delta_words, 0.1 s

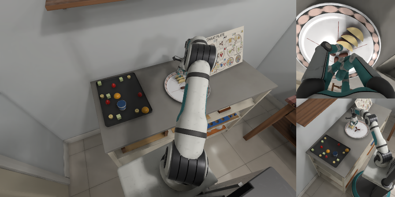R 268 726 781, 0 100 0, 100 0 8, 34, tips 0 -25 147, -20 7 93, 15 20 146, -15 20 147, 13 4 122. Base. Camera 1640, 0 79 61, 100 0 0

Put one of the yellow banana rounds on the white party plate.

R left 3 up 4 open 1t500500499i500500500m500500500r500500500l503501495 B500500500
